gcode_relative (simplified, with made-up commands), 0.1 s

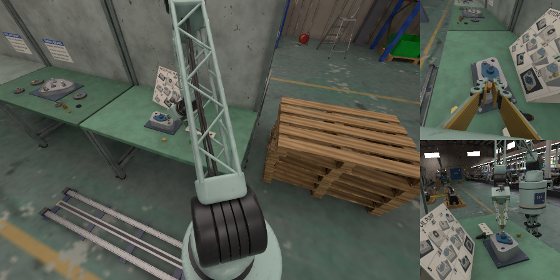R 632 -618 122, 70 -26 -67, -34 -94 1, 12. Base. Camera 11 136 859, 27 -64 -72, -92 -38 0

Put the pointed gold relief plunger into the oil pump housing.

G91 G1 X0.0 Y0.0 Z0.0 A0.0 B0.0 C0.0 S0.2
